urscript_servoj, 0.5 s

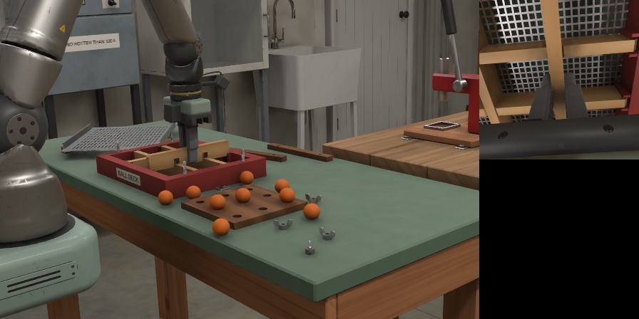R joints -5 25 18 117 -12 40 31, 457 157 49, 0 0 -100, 0 -100 0, 11. Torso joints 505. Base. Camera -275 -988 369, 58 78 -24, 79 -61 -5
servoj([-0.0888, 0.4343, 0.3216, 2.0412, -0.2019, 0.6946, 0.5427])
rq_move(229)
set_torso([0.505])
set_base([0.000, 0.000, 0.0000])

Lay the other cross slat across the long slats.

servoj([-0.0997, 0.4604, 0.3100, 2.0475, -0.2155, 0.6630, 0.5556])
rq_move(254)
